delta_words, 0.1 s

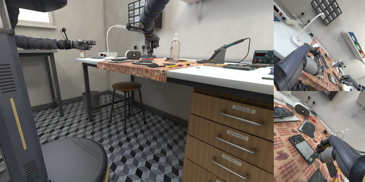R 80 25 877, 9 96 27, 31 -29 90, 3, tips 15 37 124, 24 58 126, 6 53 125, -10 42 59, -22 40 54. L -337 -48 1104, 94 0 -33, -33 0 -94, 35, tips 15 -22 124, 24 -72 125, 6 -72 125, -10 -40 66, -22 -39 59. Base. Camera 856, 0 29 96, 100 0 0

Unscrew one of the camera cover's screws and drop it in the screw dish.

R right 5 near 12 tipaway 1 cw 9 close 3t501508498i499492498m500499499r500500500l500501499 L right 0 close 1t500500500i500500500m500500500r500500500l500500499 B500500500
